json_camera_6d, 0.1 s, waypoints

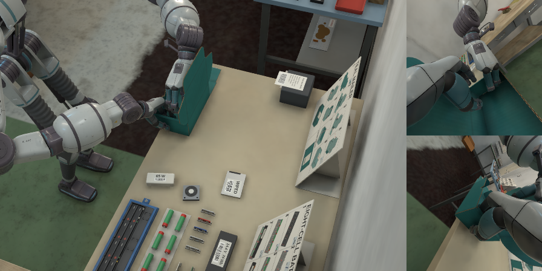R -138 -41 1930, 47 64 61, 33 -77 55, 3, tips 21 48 152, 30 71 154, 7 71 152. L -88 -121 1891, 12 79 61, 38 -60 70, 55, tips 21 -20 153, 30 -96 155, 6 -96 155. Base. Camera 2352, -3 -61 -79
{"right": {"position": [-0.138, -0.041, 1.930], "rotation": [-0.820, 0.056, 0.570, 0.329, -0.769, 0.548], "gripper": 0.003, "thumb": [0.021, 0.048, 0.152], "index": [0.030, 0.071, 0.154], "middle": [0.007, 0.071, 0.152]}, "left": {"position": [-0.088, -0.121, 1.891], "rotation": [-0.918, -0.148, 0.369, 0.380, -0.599, 0.705], "gripper": 0.055, "thumb": [0.021, -0.020, 0.153], "index": [0.030, -0.096, 0.155], "middle": [0.006, -0.096, 0.155]}, "base": [0.000, 0.000, 0.000]}

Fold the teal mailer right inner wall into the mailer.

{"right": {"position": [-0.138, -0.040, 1.932], "rotation": [-0.821, 0.056, 0.569, 0.330, -0.766, 0.551], "gripper": 0.000, "thumb": [0.029, 0.078, 0.139], "index": [0.029, 0.053, 0.146], "middle": [0.007, 0.057, 0.144]}, "left": {"position": [-0.090, -0.107, 1.896], "rotation": [-0.922, -0.140, 0.362, 0.370, -0.598, 0.711], "gripper": 0.055, "thumb": [0.022, -0.020, 0.154], "index": [0.030, -0.096, 0.155], "middle": [0.006, -0.096, 0.154]}, "base": [0.000, 0.000, 0.000]}
